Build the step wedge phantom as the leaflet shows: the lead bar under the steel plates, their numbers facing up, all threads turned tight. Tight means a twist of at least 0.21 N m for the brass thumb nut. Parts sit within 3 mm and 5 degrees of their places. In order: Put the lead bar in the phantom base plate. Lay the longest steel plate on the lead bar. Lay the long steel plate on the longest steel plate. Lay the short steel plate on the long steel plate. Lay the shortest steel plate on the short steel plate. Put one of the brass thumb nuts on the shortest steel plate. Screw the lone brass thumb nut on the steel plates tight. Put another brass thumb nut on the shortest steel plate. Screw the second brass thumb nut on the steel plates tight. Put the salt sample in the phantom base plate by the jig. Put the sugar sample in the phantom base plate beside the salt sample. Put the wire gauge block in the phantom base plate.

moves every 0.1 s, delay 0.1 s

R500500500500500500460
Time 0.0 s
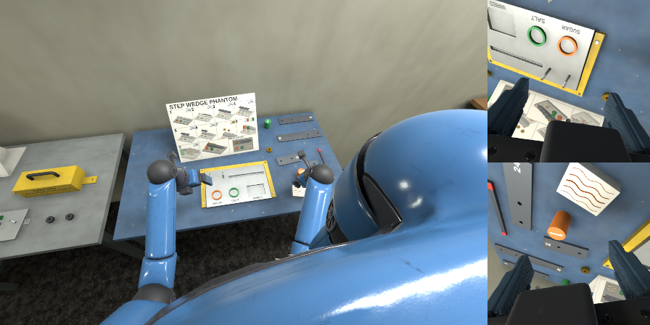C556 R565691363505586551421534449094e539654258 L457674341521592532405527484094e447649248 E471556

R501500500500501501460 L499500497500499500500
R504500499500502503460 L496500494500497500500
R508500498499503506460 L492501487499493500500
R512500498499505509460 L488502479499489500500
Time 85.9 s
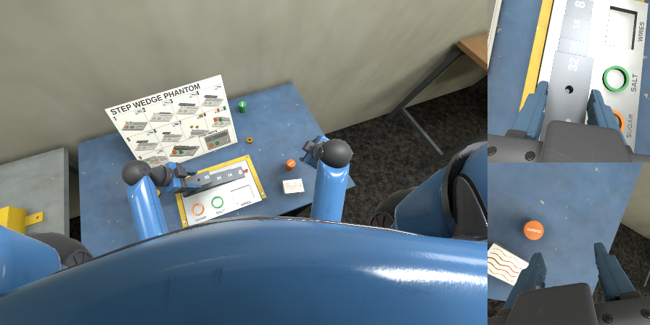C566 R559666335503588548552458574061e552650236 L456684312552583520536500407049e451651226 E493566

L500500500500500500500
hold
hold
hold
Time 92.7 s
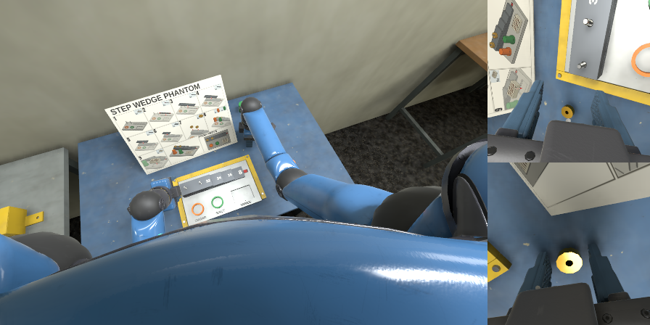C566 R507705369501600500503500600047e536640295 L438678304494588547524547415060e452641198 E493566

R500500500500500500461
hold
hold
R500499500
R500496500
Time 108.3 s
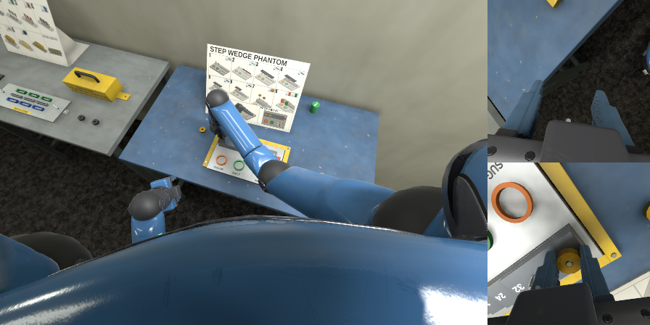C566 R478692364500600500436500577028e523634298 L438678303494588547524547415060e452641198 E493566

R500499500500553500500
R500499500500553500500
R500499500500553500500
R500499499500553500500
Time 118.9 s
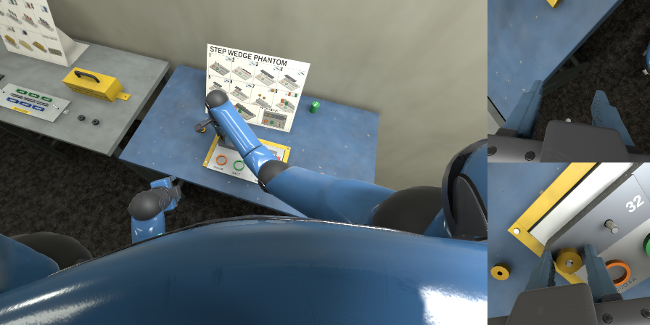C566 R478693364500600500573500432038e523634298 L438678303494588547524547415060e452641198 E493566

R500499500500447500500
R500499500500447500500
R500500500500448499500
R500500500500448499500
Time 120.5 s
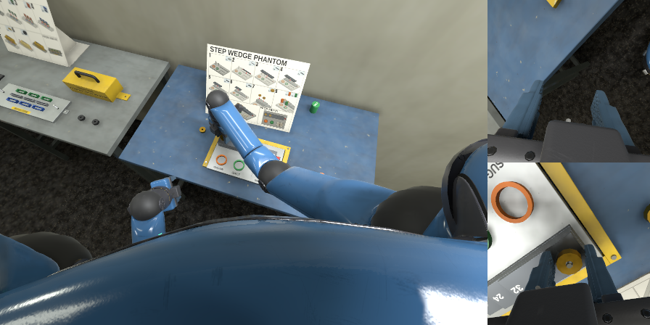C566 R478693364499600500420500561038e523635298 L438678304494588547524547415060e452641198 E493566

R500500499500447500500
R500500500500451500477
R500500500500467500500
R500500500500483500500
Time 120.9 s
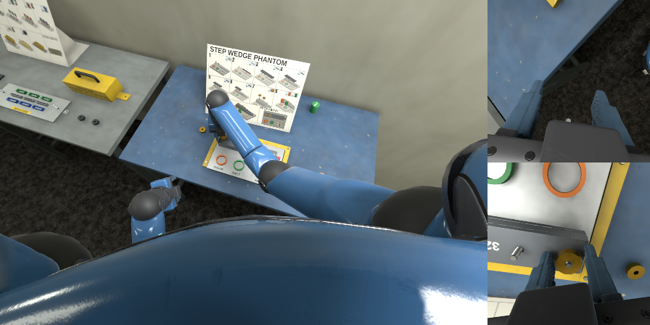C566 R478693364499600500401499486038e523635298 L438678304494588547524547415060e452641198 E493566

hold
R500499500
R500499500500500500500
hold
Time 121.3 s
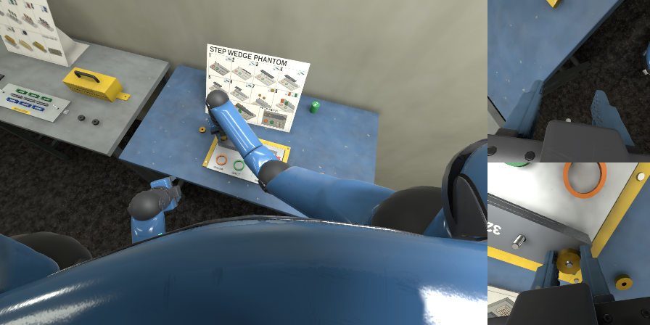C566 R478693364500600500404500471029e523634298 L438678303494588547524547415060e452641198 E493566

hold
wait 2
R499499500500523500500
R499498500500546500500
R499498500500552500500
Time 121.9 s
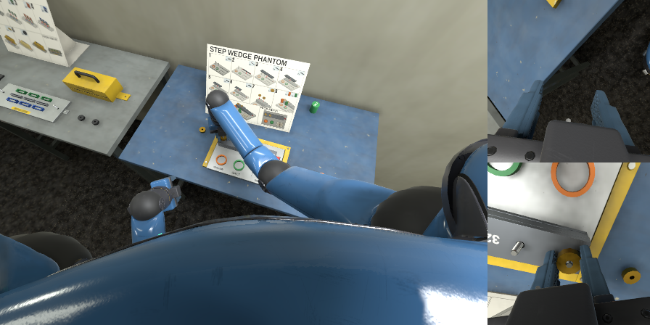C566 R478693364500600500400500495028e523634298 L438678303494588547524547415060e452641198 E493566

R499498500500553500500
R499498500500553500500
R499498500500553500500
R499498500499553500500
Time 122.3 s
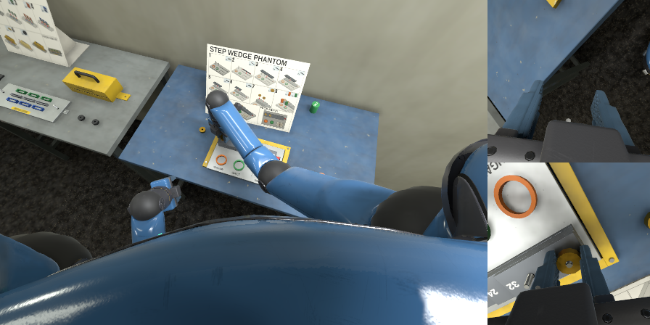C566 R478693364500600500428500569028e523635298 L438678303494588547524547415060e452641198 E493566

R499498500499553500500
R499498500500553500500
R499498499500553500500
R499498499499553500500
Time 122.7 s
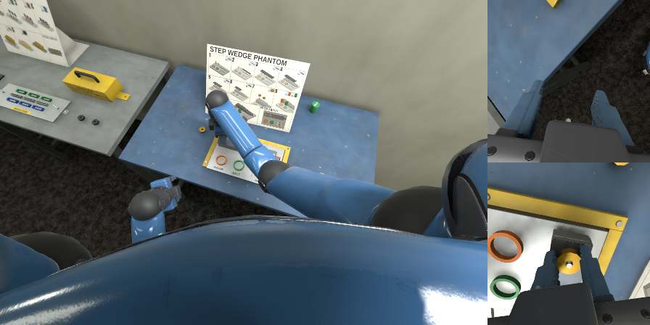C566 R478693364500600500502500600028e523635298 L438678303494588547524547415060e452641198 E493566

R499498499499553500500
R499498499500553500500
R499498499500553500500
R499498499500553500500
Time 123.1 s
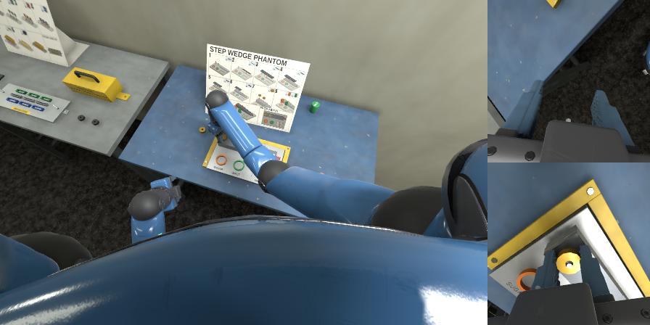C566 R478693364500600500574500567028e523634298 L438678303494588547524547415060e452641198 E493566

R499498499500554500500
R499498499500554500500
R499498499500553500500
R499498499500553501500
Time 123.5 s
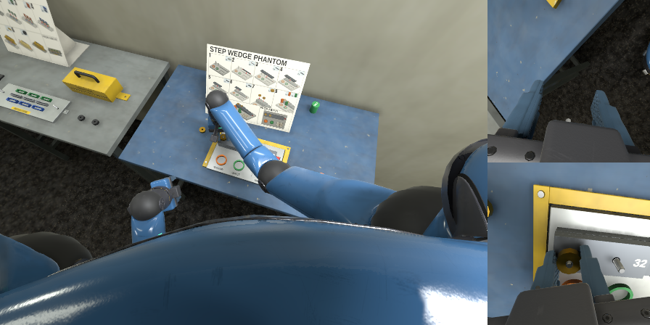C566 R478693364500600500600500490028e523634298 L438678303494588547524547415060e452641198 E493566

R499498499500553501500
R499498499500553500500
R498498499500553500500
R498498499500553501500
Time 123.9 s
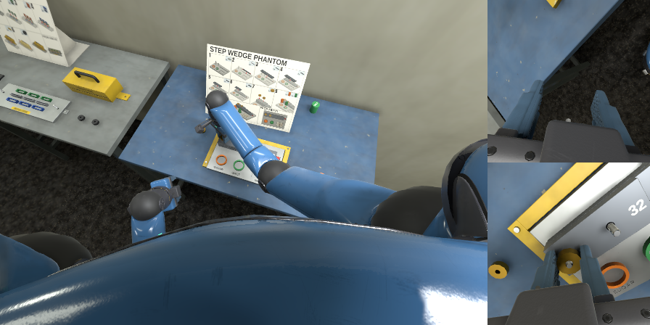C566 R478693364500600500561500420028e523634298 L438678303494588547524547415060e452641198 E493566

R498498499500553501500
R499498499500553500500
R499498499500553500500
R498498499500553501500
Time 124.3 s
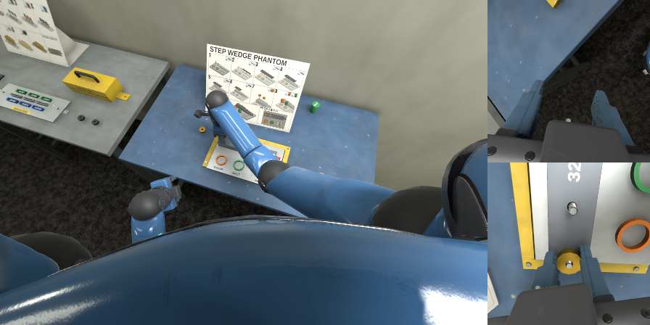C566 R478693364500600500483500401028e523634298 L438678303494588547524547415060e452641198 E493566

R498498499500549501510
R498498500500530500500
R499498500500510500500
R499498500500502501500
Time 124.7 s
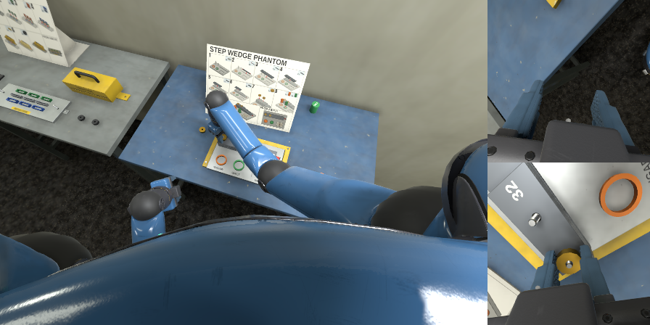C566 R478693364500600500432500427029e523634298 L438678303494588547524547415060e452641198 E493566

hold
hold
R500500499500496500500
R500500499500478500500
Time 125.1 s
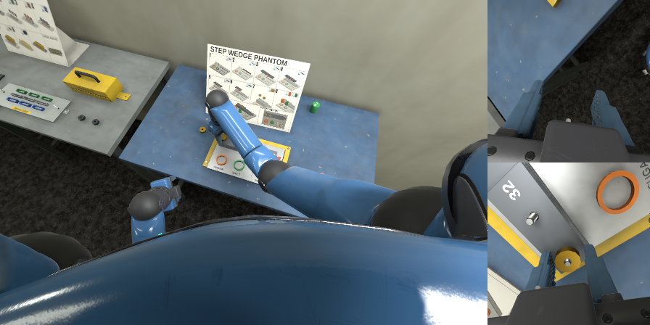C566 R478692365499600500432500427038e523634299 L438678304494588547524547415060e452641198 E493566

R500500500500458500500
R500500500500450500500
R500500500500449500500
R500500500500449500500
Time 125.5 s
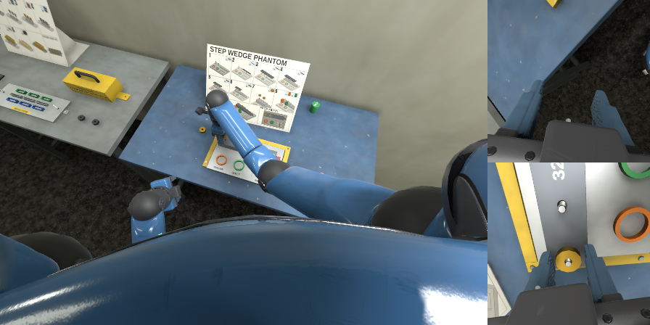C566 R478693364500600500488500401038e523634299 L438678304494588547524547415060e452641198 E493566

R500499500500449500500
R501499500501449500500
R500500500501449500500
R500500499500448500500
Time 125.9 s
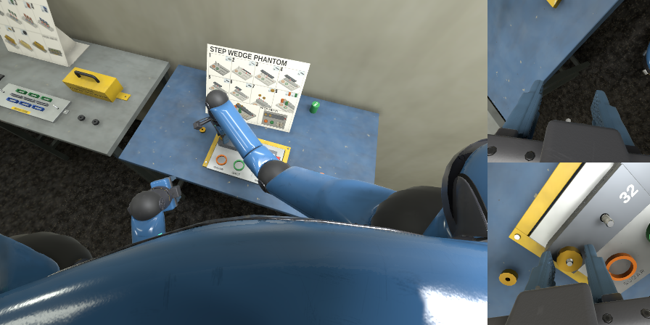C566 R478693364500600500562500422038e523634298 L438678303494588547524547415060e452641198 E493566

R500499500500448500500
R500500500500449500500
R500500500500449500500
R500500500500449500500
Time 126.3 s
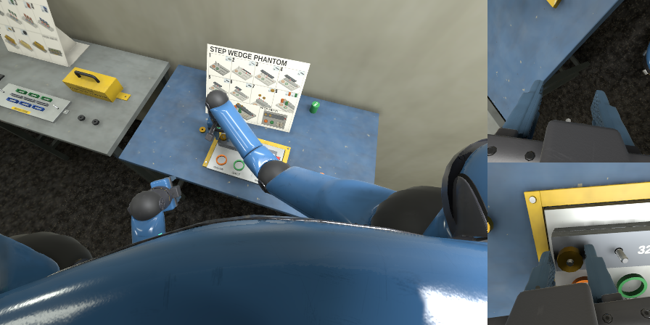C566 R478693364500600500600500490038e523635298 L438678304494588547524547415060e452641198 E493566

R500499500500449500500
R500499500500449500500
R500500500500449500500
R500500500500449500500
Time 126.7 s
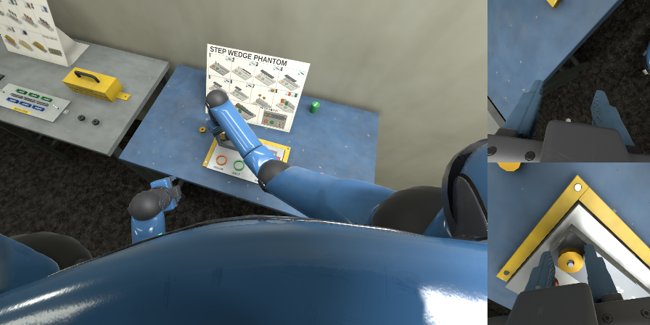C566 R478692364500600500577501564038e523634299 L438678304494588547524547415060e452641198 E493566

R500500500501449500500
R500500500501449500500
R500500499500449500500
R500499500500448500500
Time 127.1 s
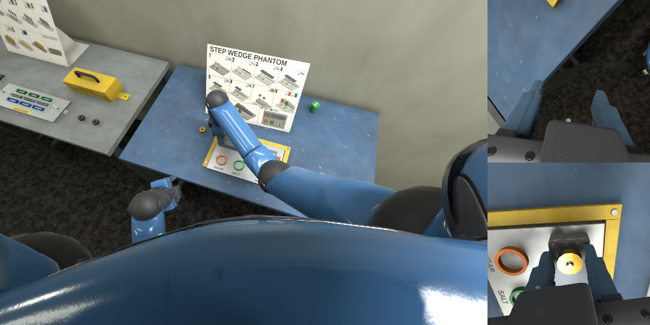C566 R478693364500600500508500600038e523634298 L438678303494588547524547415060e452641198 E493566

R501499500500448500500
R501500500500449500500
R500500500501449500500
R500500500501449500500
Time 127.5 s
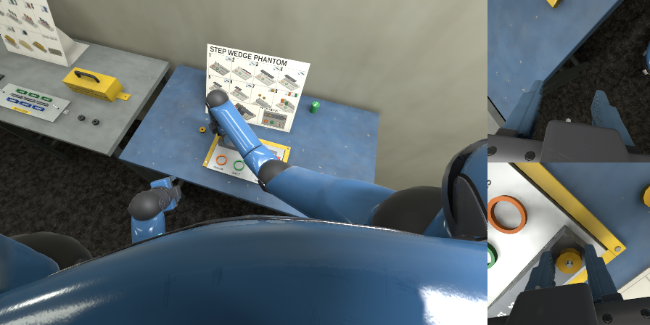C566 R478693364500600500435500576038e523634299 L438678303494588547524547415060e452641198 E493566

R500500499500452500477
R500499500500467500500
R500499500500484500500
R500500500500494500500
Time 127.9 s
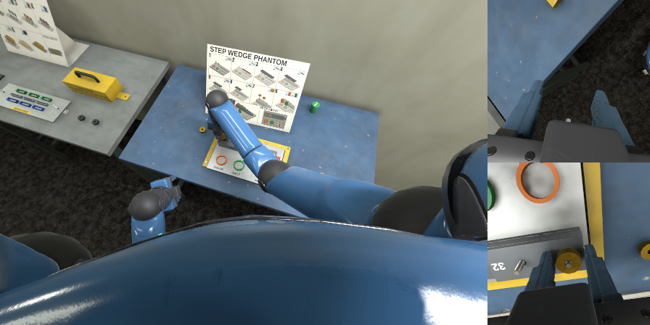C566 R478692364500600500403500526038e523634299 L438678304494588547524547415060e452641198 E493566

hold
hold
hold
hold
R499500501500523501500
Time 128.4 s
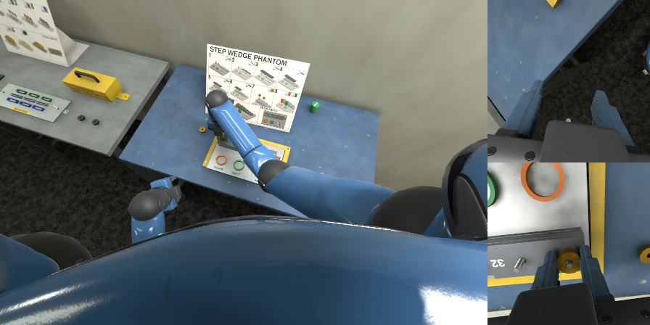C566 R478693364500600500403500523029e523634299 L438678304494588547524547415060e452641198 E493566

R499500501500546500500
R499500501501553500500
R499500501501554500500
R499500501500554500500
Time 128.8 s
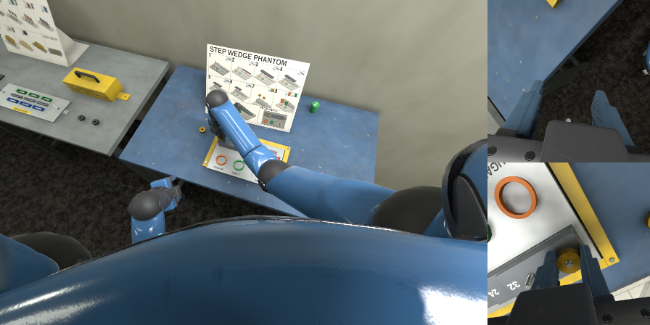C566 R478693365500600500429500570028e523634299 L438678304494588547524547415060e452641198 E493566

R499500501500554500500
R500500500501554500500
R500500500500554500500
R500500500500554500500
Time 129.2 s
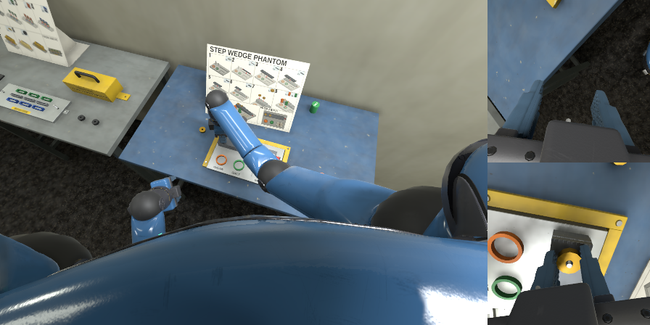C566 R478693365500600500504500600028e523634299 L438678304494588547524547415060e452641198 E493566

R499500500500553500500
R499500500500553500500
R499500500500553500500
R499500500500554499500
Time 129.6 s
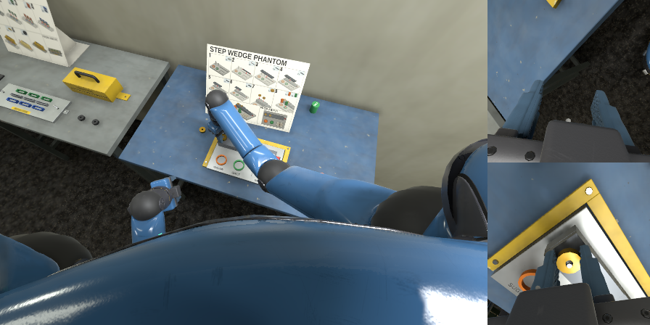C566 R478693365500600500576500565028e523634299 L438678304494588547524547415060e452641198 E493566

R499500499500554499500
R499500499500553500500
R499500499500553500500
R499500499500554500500
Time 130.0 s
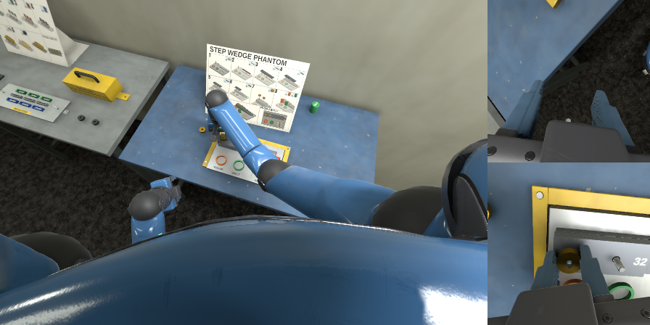C566 R478693365501600500599499488028e522634299 L438678303494588547524547415060e452641198 E493566

R499500499500554500500
R499500499500553500500
R498500499500554500500
R498500499500554500500
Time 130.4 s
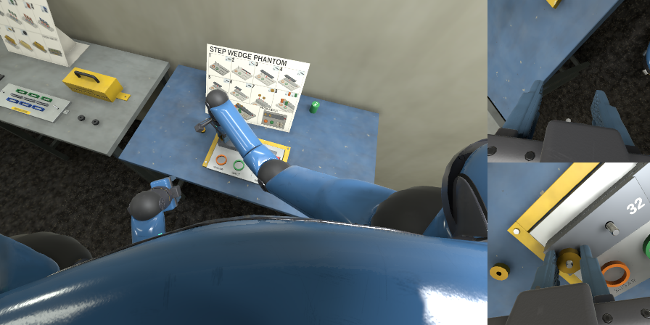C566 R478693365500600499559499419028e523634299 L438678303494588547524547415060e452641198 E493566

R498500500500554500500
R500500500500555500500
R500500500500552500500
R501500499499538500500
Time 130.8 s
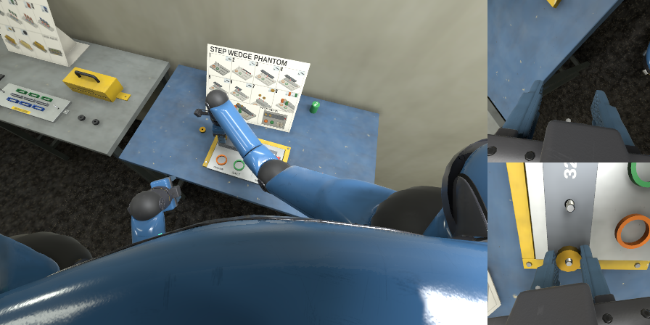C566 R478693365500600500480500402029e523634299 L438678304494588547524547415060e452641198 E493566

R501500499499522500500
R500500499500510500500
hold
hold
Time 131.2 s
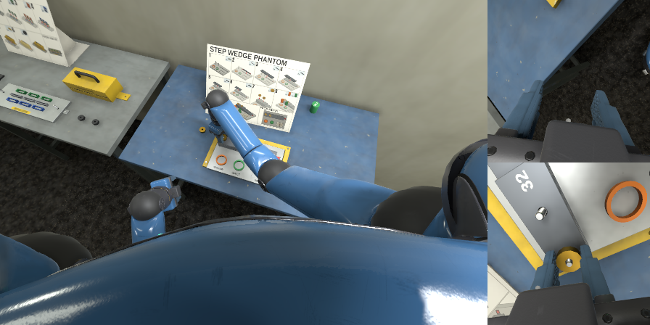C566 R478693365499600500444499417029e523634299 L438678303494588547524547415060e452641198 E493566

R500500499500500500512
hold
hold
hold
hold
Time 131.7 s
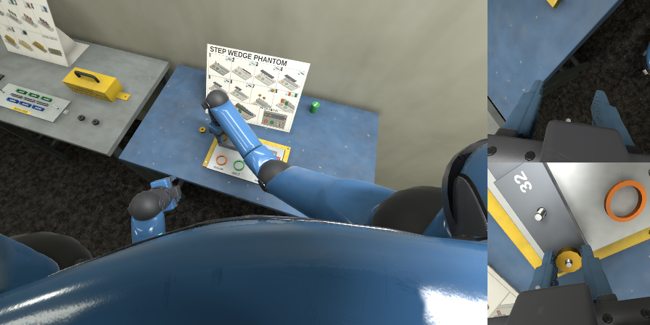C566 R478693364500600500443499418039e523634298 L438678303494588547524547415060e452641198 E493566

hold
R500499501 L500500501500500500487
R500494501 L501501505499498499500
R502488499 L502502511498496498500
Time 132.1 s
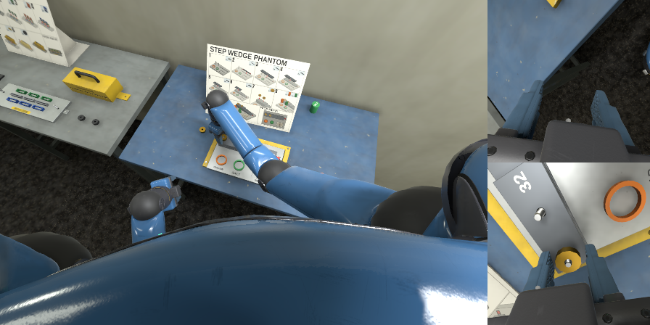C566 R478692365500600500443499418041e523634299 L438678304494588546524546415060e452641198 E493566

R512483494502499500500 L504505522497493496500
R525481488505499500500 L505508531495490494500
R535482484508499500500 L507509538494488494500
R542484481509498501500 L508510541493486494500
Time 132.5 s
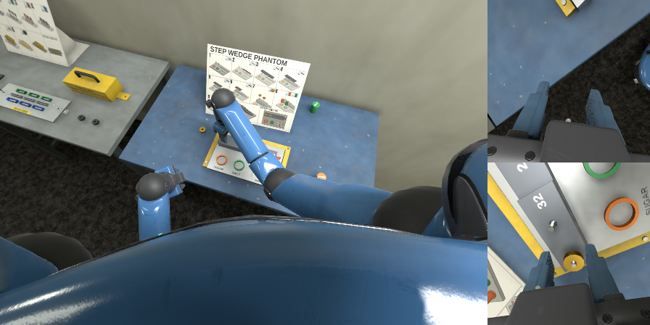C566 R485685361499600505444504417041e528639294 L440681315495591541538539416047e449647211 E493566

R544485479509498501500 L508510543493485493500
R544486479509498500500 L508510543493485494500
R543486480509498500500 L508510542493485494500
R543486480509499500500 L507509542493485494500
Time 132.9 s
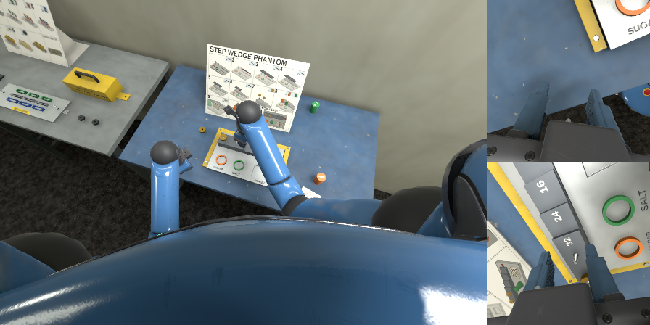C566 R504678352497598520447515417041e540648277 L443686334496596529560526424047e446652237 E493566

R544486480509499500500 L507509543493485495500
R544487480510498500500 L508510542493485496500
R544487479510498500500 L508510542493485496500
R543486480509499499500 L508509542493485497500
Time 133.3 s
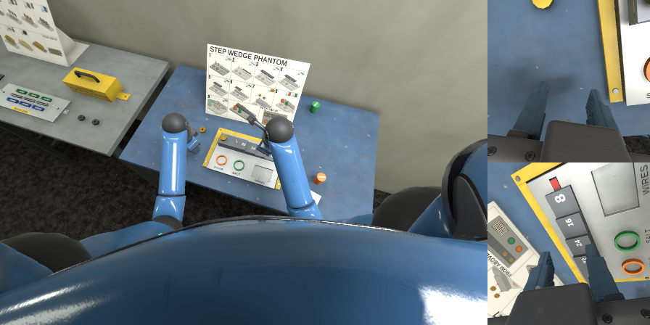C566 R524672343495594534449527418041e551652259 L446691354498598517578512439047e447649262 E493566

R538487482508499499500 L507509542493485497500
R531489485507499500500 L507509542494485497500
R523492489505499500500 L506508539494486498500
R515495493504499499500 L505507533495488499500
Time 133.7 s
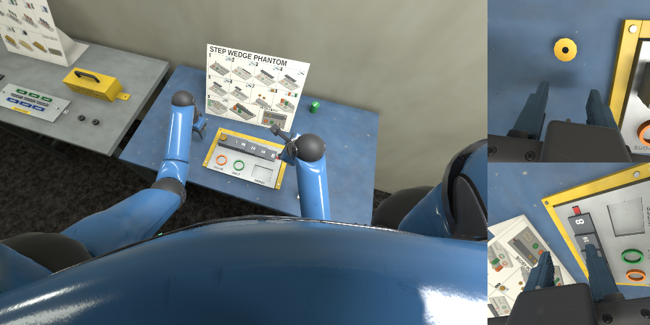C566 R539666336494589545450536421041e556651242 L449695373500600506591503458047e447639286 E493566

R509498496 L504505523497492499500
R504499498 L503503515498495500500
L501502508499497500500
L500501504500498500500
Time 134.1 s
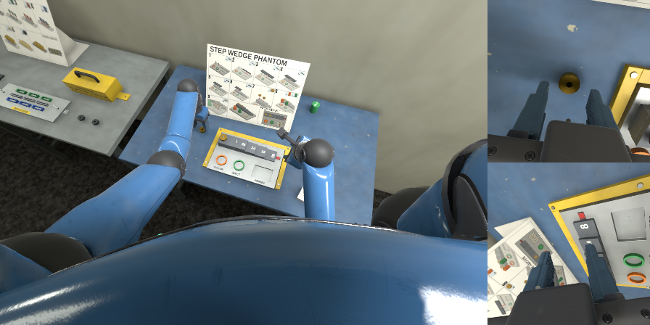C566 R543665334494588547451539422041e556650236 L451697382500600500595500469047e448628302 E493566

hold
hold
hold
L501506499
L501513498
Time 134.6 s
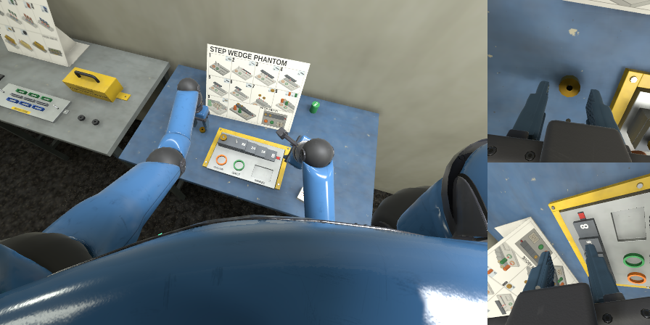C566 R543665335494588547451539422041e556650237 L451697383500600500595500470047e448626304 E493566

L501515499
L500515500
L500510500
L500505500
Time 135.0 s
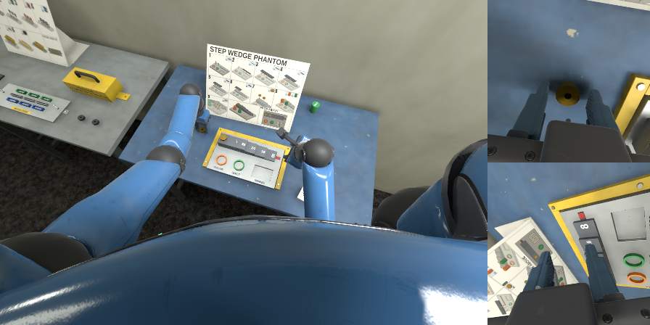C566 R543665335495588547451539422041e556650237 L451704382500600500595500470047e449625305 E493566

L500502500500501500500
hold
hold
L500500499500500500460
